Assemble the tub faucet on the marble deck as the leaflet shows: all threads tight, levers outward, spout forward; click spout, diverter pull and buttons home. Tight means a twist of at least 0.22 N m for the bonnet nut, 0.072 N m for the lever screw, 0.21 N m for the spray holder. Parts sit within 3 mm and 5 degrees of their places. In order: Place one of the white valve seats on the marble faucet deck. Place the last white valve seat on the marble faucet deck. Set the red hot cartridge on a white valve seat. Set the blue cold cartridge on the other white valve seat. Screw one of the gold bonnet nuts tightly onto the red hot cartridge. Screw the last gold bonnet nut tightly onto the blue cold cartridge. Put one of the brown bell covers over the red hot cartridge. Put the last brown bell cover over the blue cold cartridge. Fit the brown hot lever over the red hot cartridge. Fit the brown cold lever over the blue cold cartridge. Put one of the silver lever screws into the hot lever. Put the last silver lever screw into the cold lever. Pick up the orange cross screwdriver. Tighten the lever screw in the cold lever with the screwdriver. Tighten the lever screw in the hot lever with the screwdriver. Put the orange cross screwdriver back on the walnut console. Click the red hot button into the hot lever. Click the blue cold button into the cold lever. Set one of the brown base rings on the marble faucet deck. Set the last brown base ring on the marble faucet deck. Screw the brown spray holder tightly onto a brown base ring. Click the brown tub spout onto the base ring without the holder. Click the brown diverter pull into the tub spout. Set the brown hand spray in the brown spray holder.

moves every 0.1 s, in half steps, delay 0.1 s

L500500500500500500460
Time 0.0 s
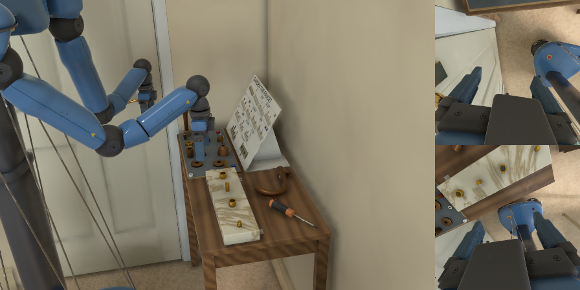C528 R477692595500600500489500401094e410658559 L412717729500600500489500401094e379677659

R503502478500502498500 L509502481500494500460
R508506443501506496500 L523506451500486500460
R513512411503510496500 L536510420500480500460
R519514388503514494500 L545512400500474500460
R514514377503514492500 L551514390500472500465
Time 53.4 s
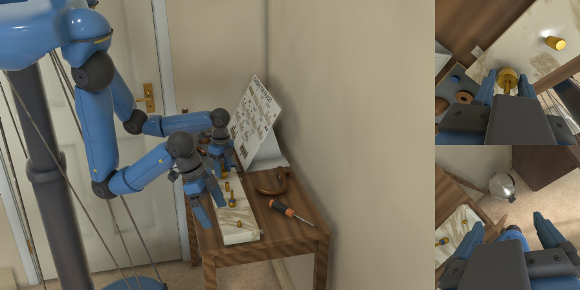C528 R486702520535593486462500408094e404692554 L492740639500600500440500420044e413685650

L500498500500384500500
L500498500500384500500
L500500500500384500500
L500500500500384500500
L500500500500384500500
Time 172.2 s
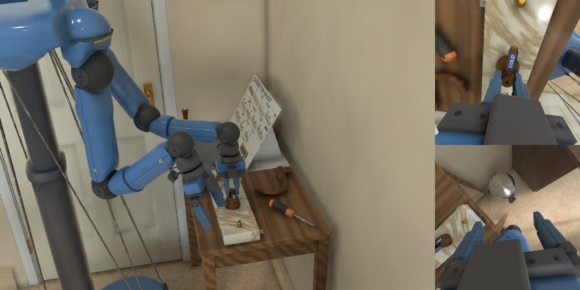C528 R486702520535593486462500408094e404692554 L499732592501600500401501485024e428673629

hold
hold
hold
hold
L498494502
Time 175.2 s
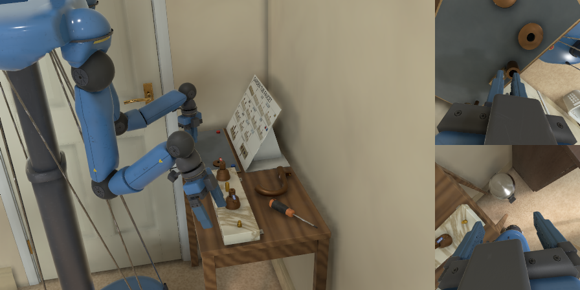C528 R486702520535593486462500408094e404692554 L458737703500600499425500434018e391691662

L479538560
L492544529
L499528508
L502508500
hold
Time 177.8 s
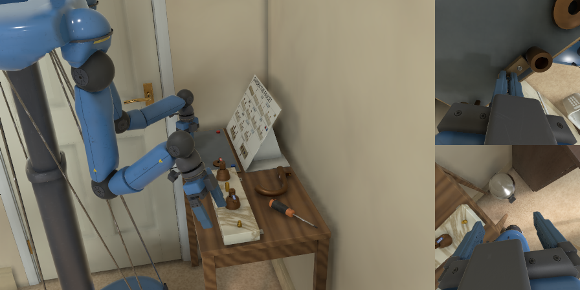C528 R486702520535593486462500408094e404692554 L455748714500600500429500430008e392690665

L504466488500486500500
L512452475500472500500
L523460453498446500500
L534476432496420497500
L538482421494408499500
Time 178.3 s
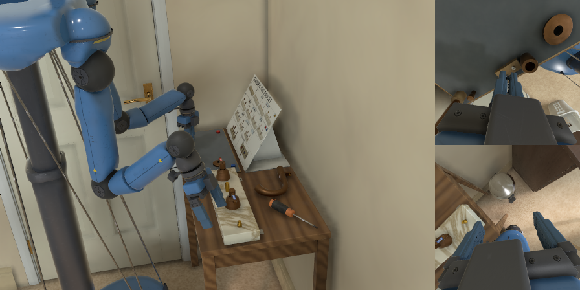C528 R486702520535593486462500408094e404692554 L458739708500600500448500415008e392690664

L540484421494408499500
L540484421494408499500
L538484421494406501500
L540482421494406501500
L540482421492406501500
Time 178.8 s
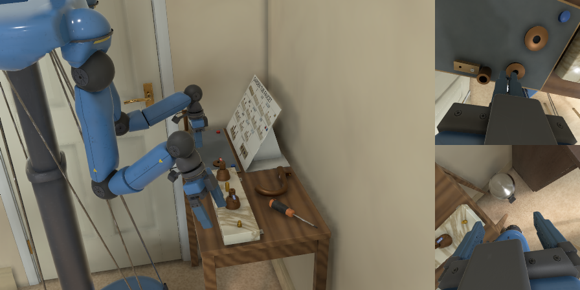C528 R486702520535593486462500408094e404692554 L468734686502600497532496405008e393690661

L540482421492406501500
L540482419492404503500
L541482417491402505500
L541482417491402505500
L541484417491402505500
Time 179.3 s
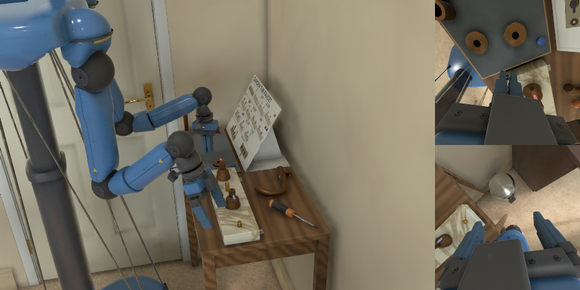C528 R486702520535593486462500408094e404692554 L479729664504600494594494467008e400689658

L542482419489404504500
L537482427489412504500
L529486438492426503500
L520492459495450503500
L509496483498480502500
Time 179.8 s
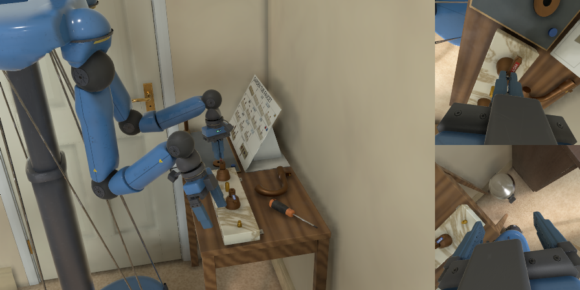C528 R486702520535593486462500408094e404692554 L490725643507599490587499549008e408687653

L500498498498496500500
hold
hold
hold
L505504495
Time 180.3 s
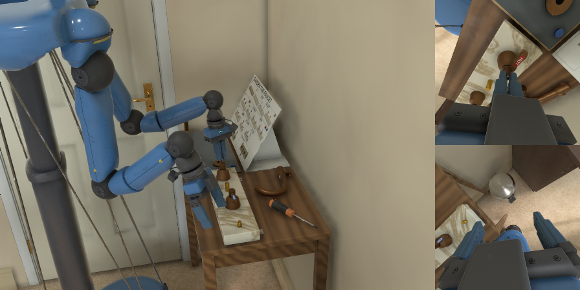C528 R486702520535593486462500408094e404692554 L491724641507599490582500557008e409686652

L508510489
L505508493
hold
L498502502
L497502504
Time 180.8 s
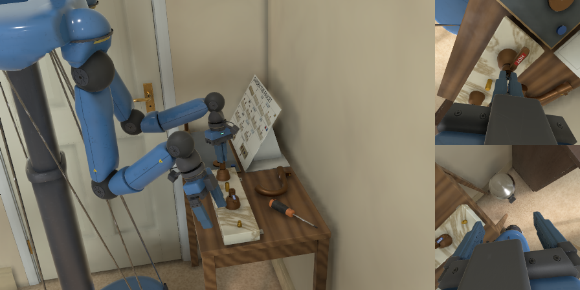C528 R486702520535593486462500408094e404692554 L492726639507599490582500557008e410686652

L497502504504500503500
L498500502506500503500
L500500498509500505500
L501500496511500508500
L503500496509500507500
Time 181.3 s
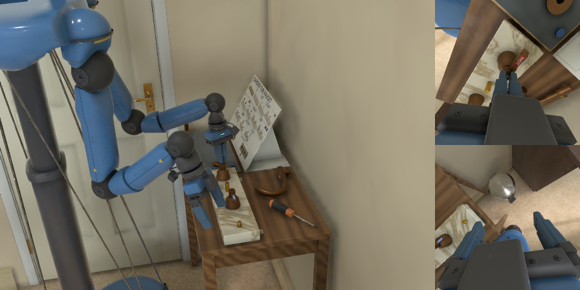C528 R486702520535593486462500408094e404692554 L491726640504600494582500557008e411686651

L500500498507500505500
L500498500506500503500
hold
L500500500
hold
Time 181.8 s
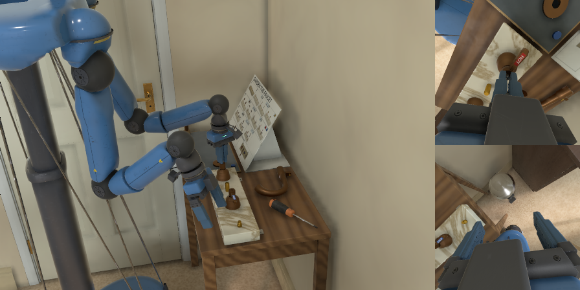C528 R486702520535593486462500408094e404692554 L492726639500600500582500557008e414684650

hold
L500504500
L500506500
L500504500
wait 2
L500502500500548500500
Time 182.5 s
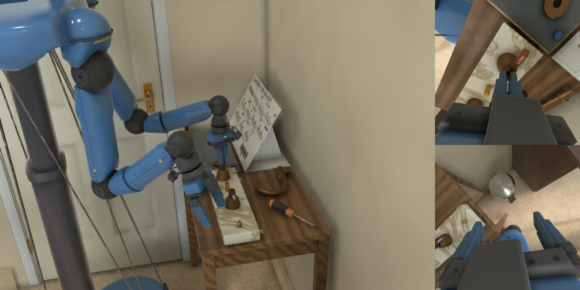C528 R486702520535593486462500408094e404692554 L492727639500600500582500557008e414684650

L500502500500596500500
L500502500500614500500
L500502500500616500500
L500502500500616500500
L500502500500616500500
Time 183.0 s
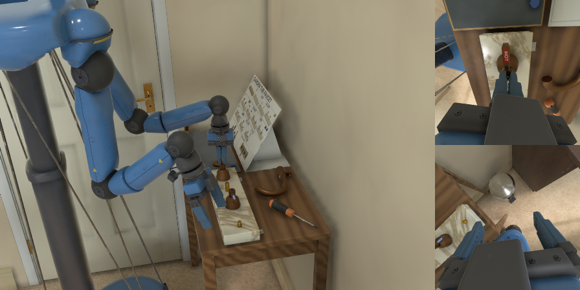C528 R486702520535593486462500408094e404692554 L492727639500600500598500482008e414684650

L500502500500614500500
L500502500500616500500
L500502500500616500500
L500502500500616500500
L500502500500616500500
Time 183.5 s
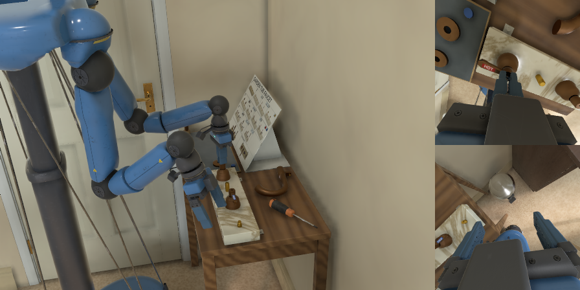C528 R486702520535593486462500408094e404692554 L492727639500600500529500404008e414684650

L500502500500614500500
L500502500500614500500
L500502500500616500500
L500502500500616500500
L500502500502616500500
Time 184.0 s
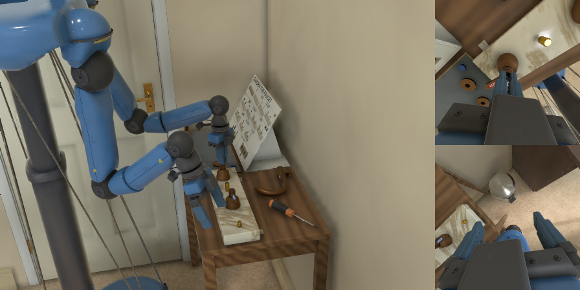C528 R486702520535593486462500408094e404692554 L492727639500600500429500430008e414684650

L500502500502616500500
L500502500500616500500
L500502500500614500500
L500502500500614500500
L500502500500616500500
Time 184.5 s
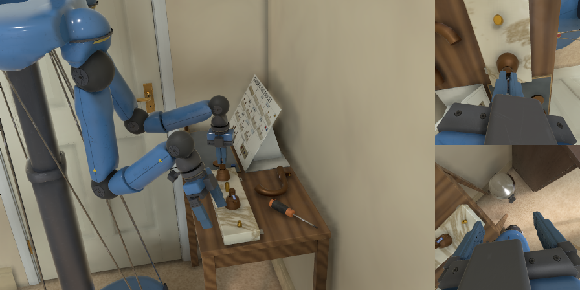C528 R486702520535593486462500408094e404692554 L492727639500600500405500530008e414684650

L500502500500616500500
L500502500500616500500
L500502500500608500500
L500502500500566500500
L500502500500524500500
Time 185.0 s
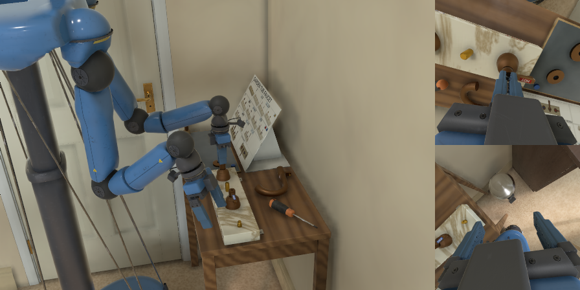C528 R486702520535593486462500408094e404692554 L492727639500600500481500598008e414684650

hold
hold
L500502500500500500510
hold
hold
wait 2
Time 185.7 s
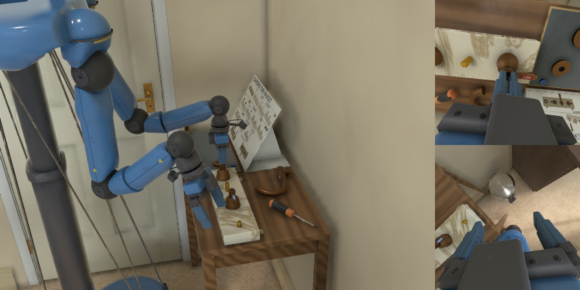C528 R486702520535593486462500408094e404692554 L492727639500600500491500600012e414684650

hold
hold
hold
L495470509500494500500
L486446524500484500500
L469472558500462500500
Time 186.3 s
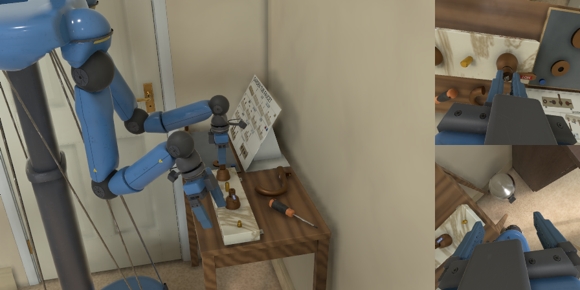C528 R486702520535593486462500408094e404692554 L491725640500600500489500599018e414684650

L450512592500440500500
L442530607500428500500
L442534609500428500500
L442536607500428500500
L442536605502428500500
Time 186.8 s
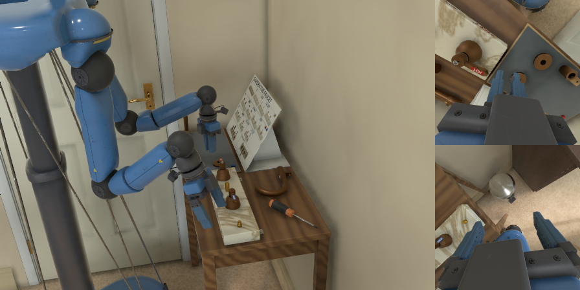C528 R486702520535593486462500408094e404692554 L479726663500600499440501580018e402689657

L442534607502430500500
L444534607500430500500
L444534605500430502500
L444532603502432502500
L455528586502444500500
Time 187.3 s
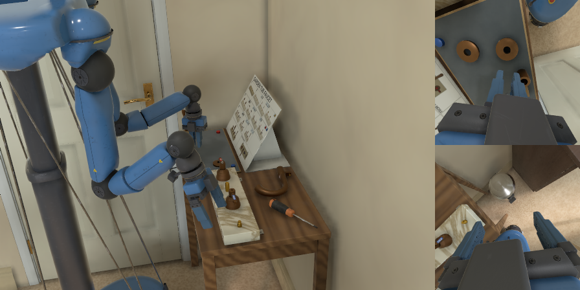C528 R486702520535593486462500408094e404692554 L463736693500600499403501524018e391691661

L467520562502458500500
L483510532502478500500
L497502510502494500500
hold
hold
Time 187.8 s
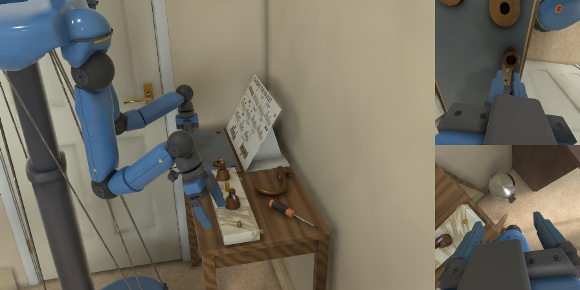C528 R486702520535593486462500408094e404692554 L456741707500600500400500491018e390691663

L500516500
L500534500
L500536500
L500530500
L500520498
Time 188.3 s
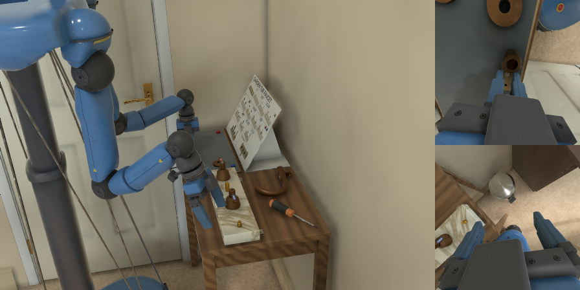C528 R486702520535593486462500408094e404692554 L456746707500600500400500491018e389691663

L500510498
hold
hold
L500500502500500500488
hold
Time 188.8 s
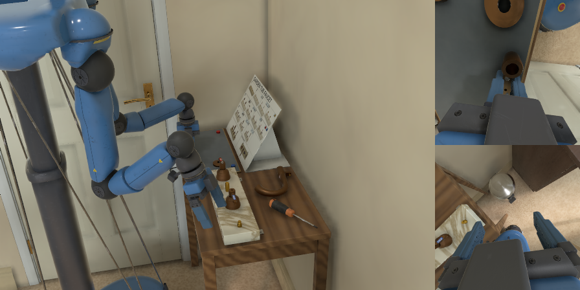C528 R486702520535593486462500408094e404692554 L456749707500600500400500491018e389691662

hold
hold
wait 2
L500496500
L500490500
L500486498
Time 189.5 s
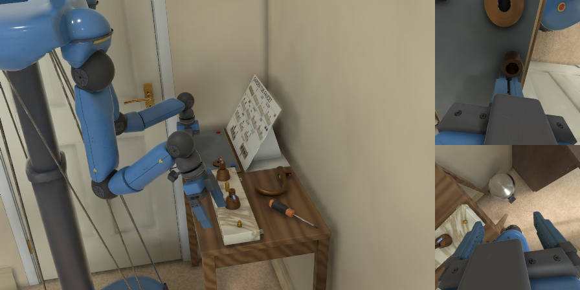C528 R486702520535593486462500408094e404692554 L456749707500600500400500491008e389691663

L500480498
L503456492500494500500
L509438477500484500500
L523450441498458502500
L536472406496430501500
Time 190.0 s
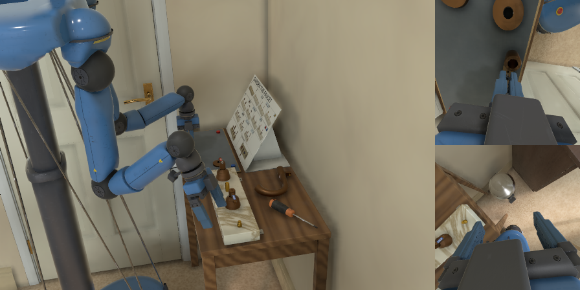C528 R486702520535593486462500408094e404692554 L457739704500600500401501486008e390691662

L542484391496416501500
L543488387496414501500
L543488387495414503500
L545488387495414503500
L545488387495414503500
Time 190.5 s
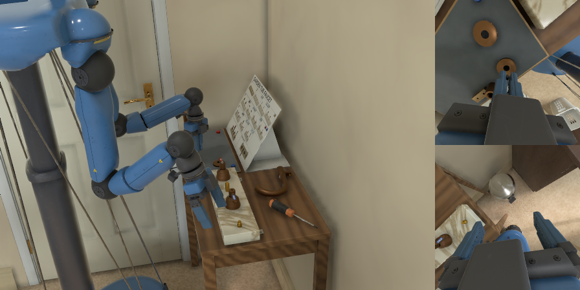C528 R486702520535593486462500408094e404692554 L468734676499600498438498422008e392691658

L543488387495414503500
L545488385495414503500
L546488381495412505500
L546488381495410505500
L548488382495410505500
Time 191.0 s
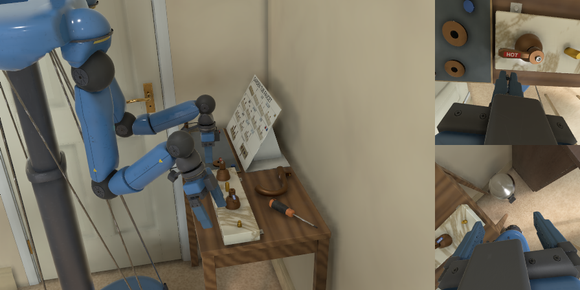C528 R486702520535593486462500408094e404692554 L480730644499600494515495401008e402689653

L548488380495410507500
L548486380495410507500
L548486382495410507500
L546486383495412507500
L539488399497424508500
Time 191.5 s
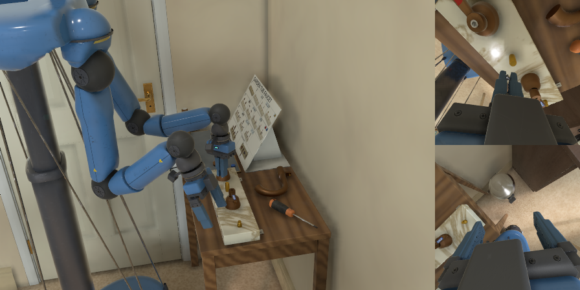C528 R486702520535593486462500408094e404692554 L492727612499600490585496447008e418682642

L532492420497440508500
L519494450497462504500
L509496481498484500500
hold
hold
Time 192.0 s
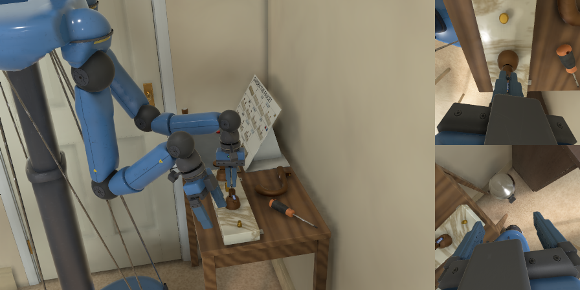C528 R486703520535593486462500408094e404692554 L499724593499599488600500491008e427674633

hold
hold
L499504492
L498508486
L499508490
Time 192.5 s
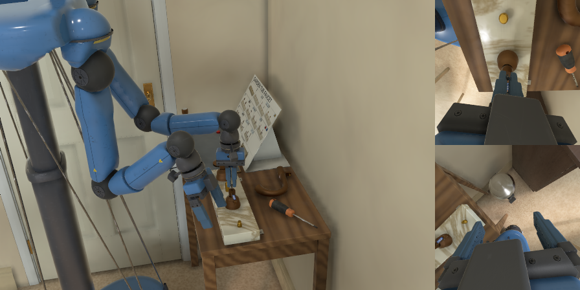C528 R486702520535593486462500408094e404692554 L499725593499599488600500491008e427674633

hold
L500502502
L499502504
L499502506504500501500
L499502504506500501500
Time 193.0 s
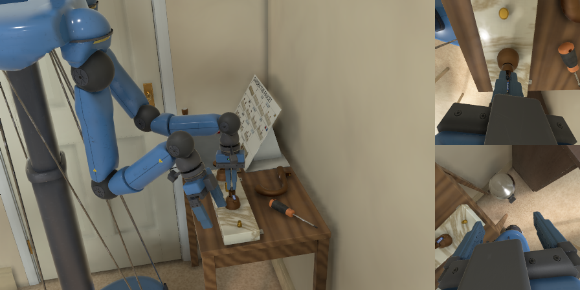C528 R486702520535593486462500408094e404692554 L499726592499599488600500491008e427674632

L502500500510500499500
L500500498514500498500
L498500498512500498500
L500500498510500499500
hold
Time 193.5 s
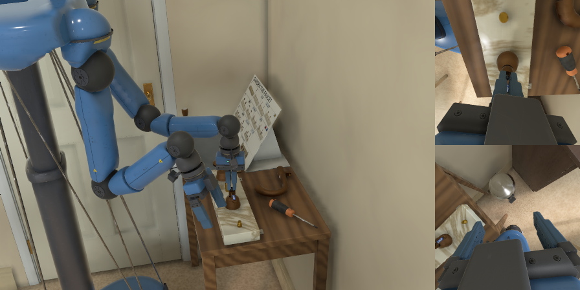C528 R486702520535593486462500408094e404692554 L499727592500600497600500491008e428673630

hold
hold
L498502500
L498506500
hold
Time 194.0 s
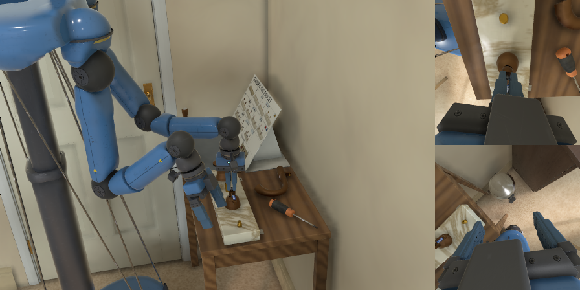C528 R486702520535593486462500408094e404692554 L499727592500600500600500491008e428672629

hold
L500502500500548500500
L500502500500598500500
L500502500500614500500
L500502500500616500500
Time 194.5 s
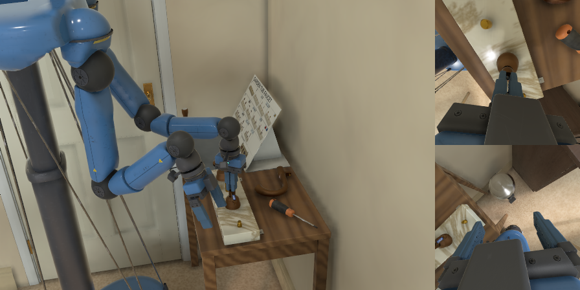C528 R486702520535593486462500408094e404692554 L499727592500600500585500447008e428672629

L500502500500618500500
L500502500500618500500
L500502500500618500500
L500502498500618500500
L500502498500616500500
